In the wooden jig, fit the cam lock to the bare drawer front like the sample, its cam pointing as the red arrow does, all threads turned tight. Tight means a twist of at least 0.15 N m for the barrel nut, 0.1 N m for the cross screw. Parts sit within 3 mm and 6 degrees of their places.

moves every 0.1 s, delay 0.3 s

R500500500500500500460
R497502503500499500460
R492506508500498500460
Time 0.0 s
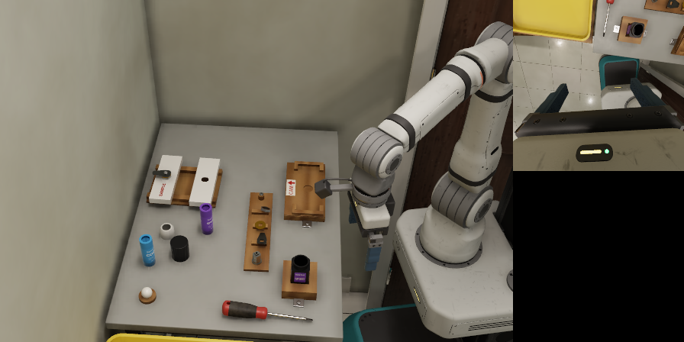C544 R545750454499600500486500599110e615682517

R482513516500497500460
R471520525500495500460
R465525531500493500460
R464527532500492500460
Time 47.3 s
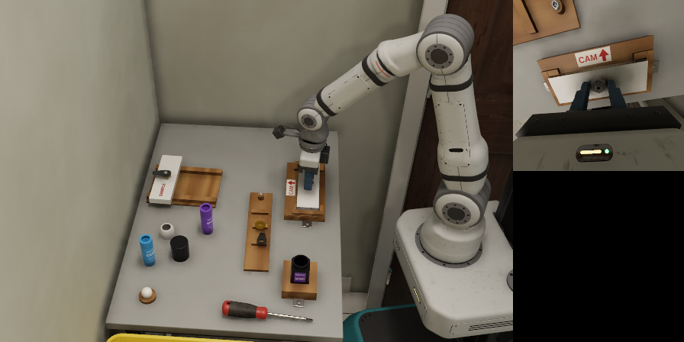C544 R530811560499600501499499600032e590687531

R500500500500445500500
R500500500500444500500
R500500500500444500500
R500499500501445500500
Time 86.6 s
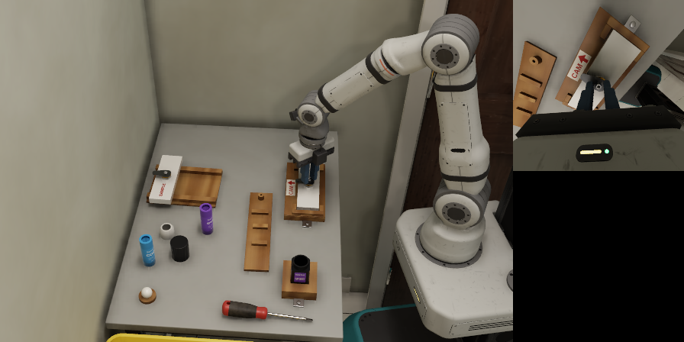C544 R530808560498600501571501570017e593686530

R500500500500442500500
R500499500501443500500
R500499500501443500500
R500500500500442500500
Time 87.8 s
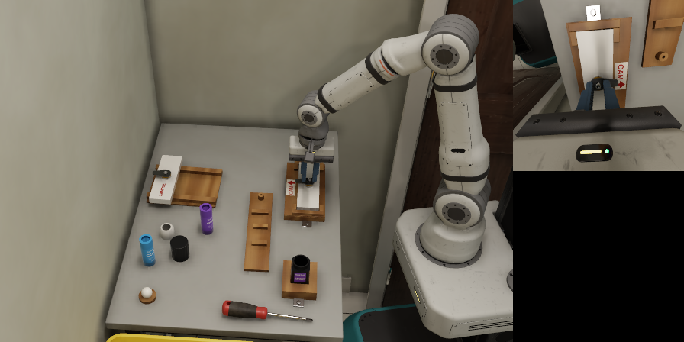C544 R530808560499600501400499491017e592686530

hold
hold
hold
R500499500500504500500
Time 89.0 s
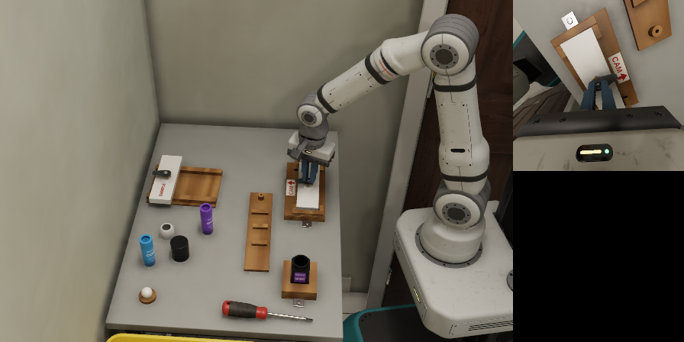C544 R530808560499600501420499559009e592686530

R500500500499554500500
R500500500500553500500
R500500500500553500500
R500500500499553500500
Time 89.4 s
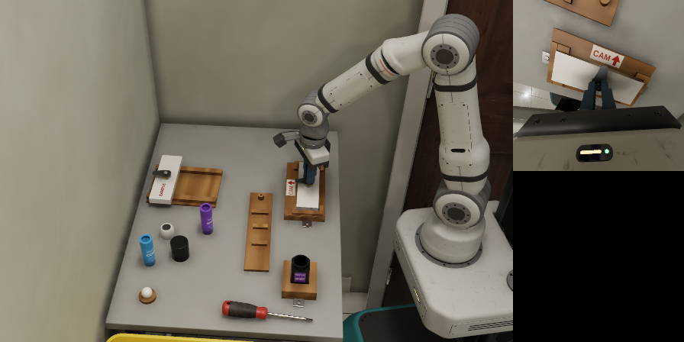C544 R530808560499600501484499599009e592686530

R500500500499553500500
R500499500500554500500
R500500500500554500500
R500500500500553501500
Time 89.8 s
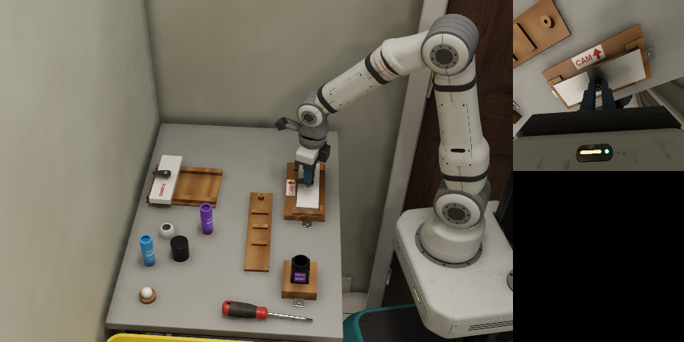C544 R530808560499600501557500582009e592686530

R500499500500553501500
R500500500499553500500
R500500500499553500500
R500500500500554500500
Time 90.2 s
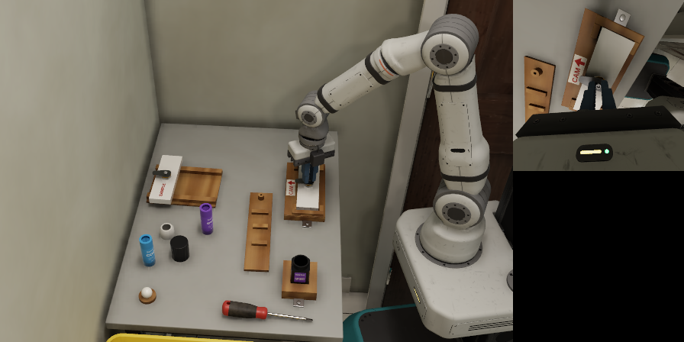C544 R530808560499600501598501519009e593686530

R500500500500554500500
R500500500500553500500
R500500500500553500500
R500499500500553500500
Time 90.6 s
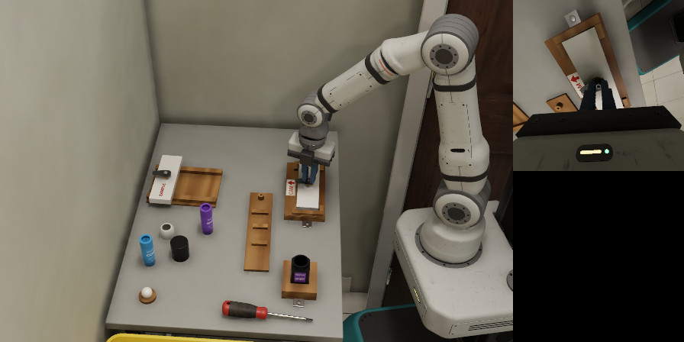C544 R530808560499600501583501444009e592686530

R500499500500553501500
R500500500500550501500
R501500500500532500500
R500500500500513500500
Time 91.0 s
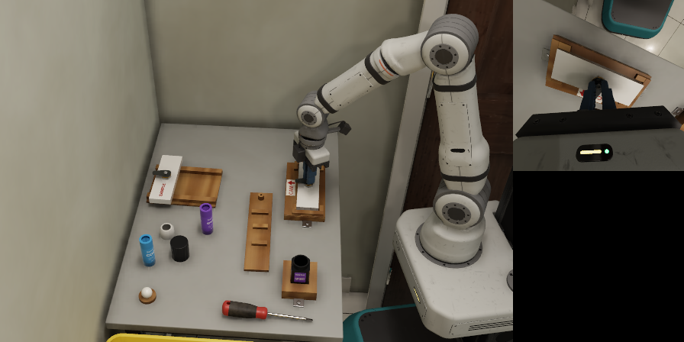C544 R530808560499600501521501402009e592686530

R500499500500502500500
hold
R500499500500500500510
R500500500500500500507
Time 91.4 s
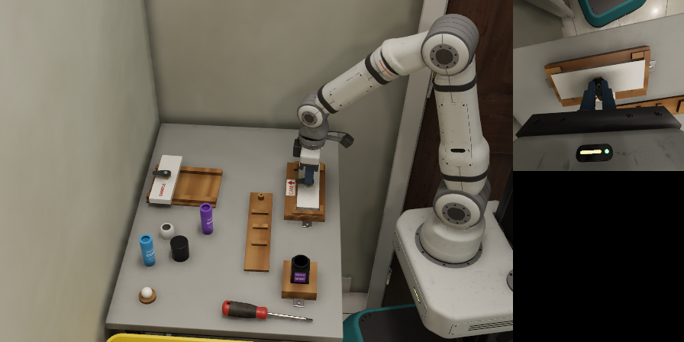C544 R530808560499600501482501402009e593686530

hold
R500500500
R500500500500496500500
R500500500500477500500
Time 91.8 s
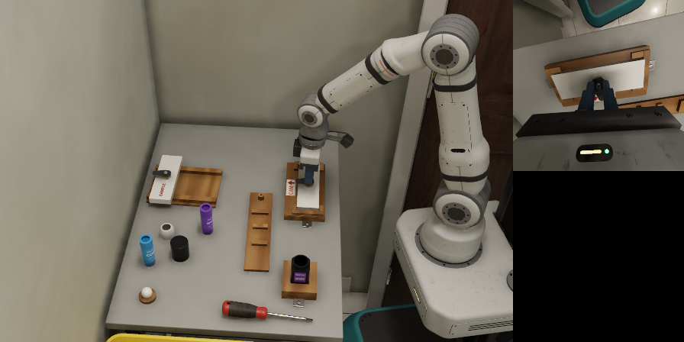C544 R530808560499600501483501402019e592686530

R500500500500456500500
R500499500500445500500
R500499500500442500500
R500500500500442500500
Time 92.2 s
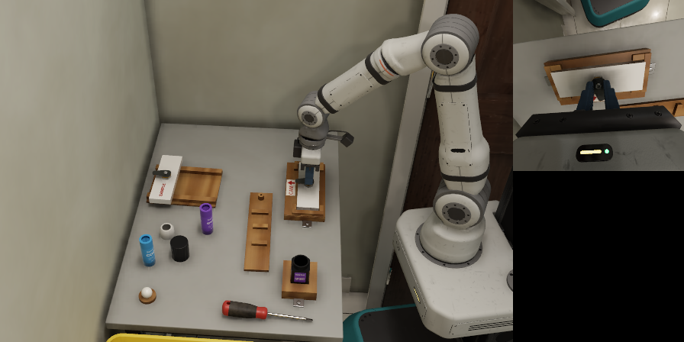C544 R530808560499600501505501400016e592686530

R500500500500442500500
R500500500501442500500
R500500500501442500500
R501500500500442500500
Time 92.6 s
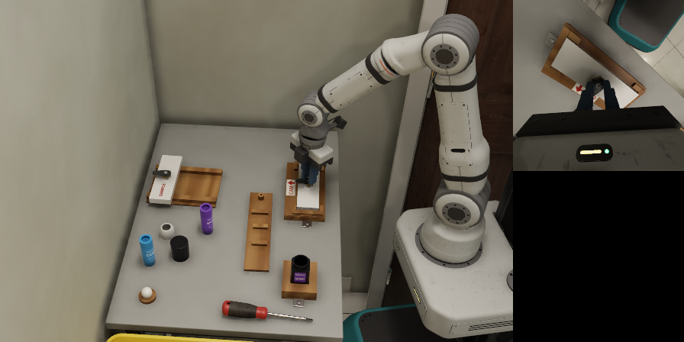C544 R530808560499600501577501436016e592686530

R500500500500442500500
R500500500501442500500
R500500500501442500500
R500499500500443499500
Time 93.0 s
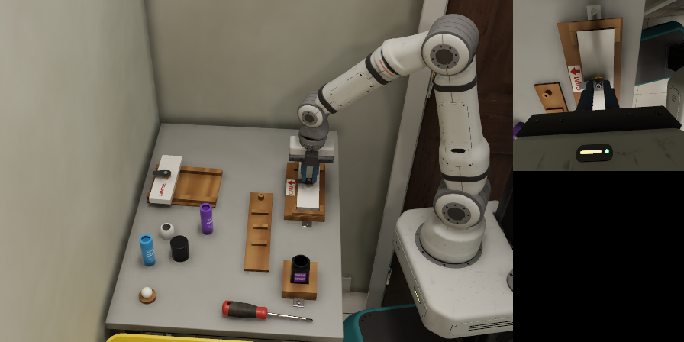C544 R530808560498600500599501515016e593686530

R500499500500443499500
R500500500500442500500
R500500500500442500500
R500500500501442500500
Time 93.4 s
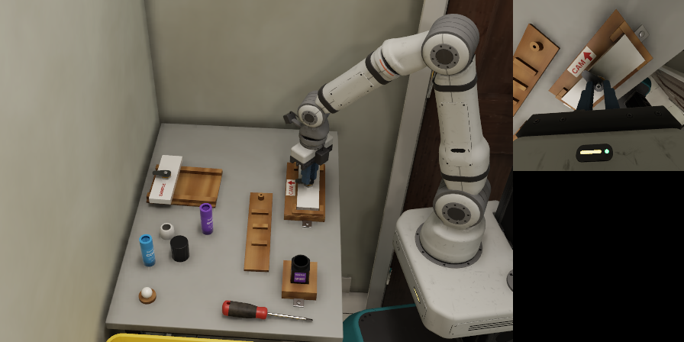C544 R530808560499600501555500583016e592686530

R500500500501442500500
R501500500500442500500
R500500500500443500500
R500500500500443500500
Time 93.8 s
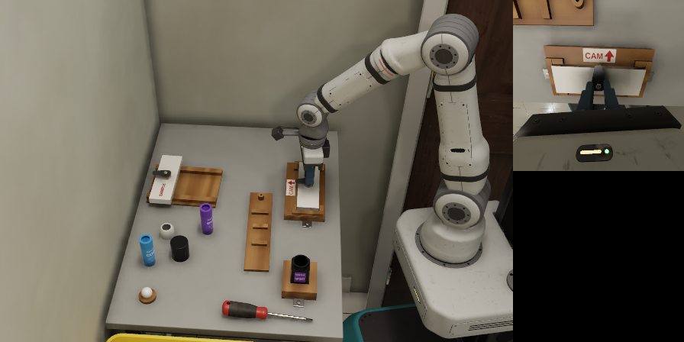C544 R530808560499600501475499597016e592686530

R500500500501442500500
R500500500501442500500
R500500500500446500500
R500499500500465500500
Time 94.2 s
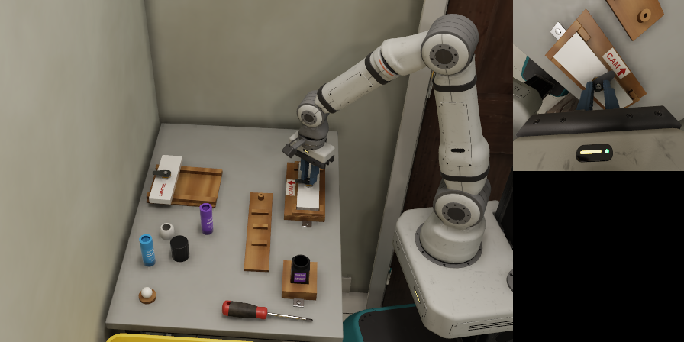C544 R530808560499600501411499546016e592686530

hold
hold
R500500500500500500483
hold
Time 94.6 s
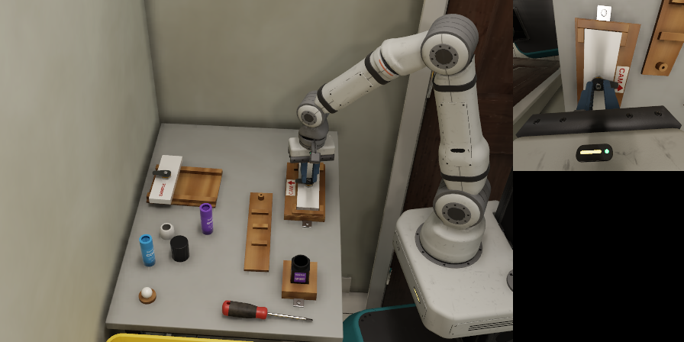C544 R530808560499600501401499486016e593686530

hold
hold
R500500500500504500500
R500500500500524500500
